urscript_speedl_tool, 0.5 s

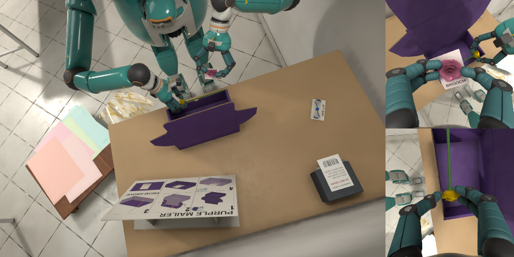R -207 875 413, 38 93 -2, 19 -10 -98, 27, tips 0 -24 145, 12 17 146, -12 22 146. L -70 749 447, -23 79 -57, -94 -3 34, 34, tips 0 28 130, 12 -21 131, -12 -25 131. Base. Camera 1022, -17 93 32, 98 18 0

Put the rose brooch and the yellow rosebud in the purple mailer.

speedl(in_tool([-0.043, 0.128, 0.015, 0.21, -0.29, -0.09]), a=5) # right
rq_move(232) # right
set_thumb([0.000, 0.000, 0.000]) # right
set_index([0.000, 0.000, 0.000]) # right
set_middle([0.000, 0.000, 0.000]) # right
speedl(in_tool([-0.172, -0.121, 0.044, 0.11, -0.17, -0.07]), a=5) # left
rq_move(216) # left
set_thumb([0.000, 0.000, 0.000]) # left
set_index([0.000, 0.000, 0.000]) # left
set_middle([0.000, 0.000, 0.000]) # left
set_base([0.000, 0.000, 0.000])
